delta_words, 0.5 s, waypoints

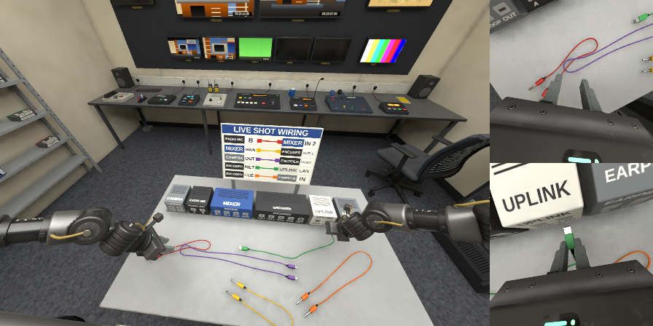R 398 737 346, 3 94 35, 99 0 -10, 14. L -302 670 260, 27 93 26, 71 -1 -71, 35. Base. Camera 800, 0 67 74, 100 0 0

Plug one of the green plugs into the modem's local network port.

R right 2 away 19 tipaway 0 close 14 L right 0 B500500500
